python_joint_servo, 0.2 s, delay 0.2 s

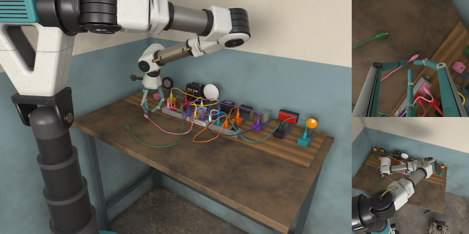R joints 73 62 -111 127 48 -53 99, 469 -190 56, 23 20 -95, 92 -36 15, 21, tips 0 -17 199, 15 9 199, -15 9 199. Torso joints 457. Base. Camera -655 -488 608, 88 13 -46, 14 -99 -1
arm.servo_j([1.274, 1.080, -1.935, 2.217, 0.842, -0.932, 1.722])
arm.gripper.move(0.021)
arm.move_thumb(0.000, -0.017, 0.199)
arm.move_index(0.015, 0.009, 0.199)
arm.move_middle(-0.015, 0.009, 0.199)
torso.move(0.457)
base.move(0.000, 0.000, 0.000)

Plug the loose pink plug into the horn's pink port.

arm.servo_j([1.223, 1.003, -1.942, 2.121, 0.773, -0.873, 1.763])
arm.gripper.move(0.016)
arm.move_thumb(0.000, -0.015, 0.200)
arm.move_index(0.013, 0.007, 0.199)
arm.move_middle(-0.014, 0.008, 0.199)
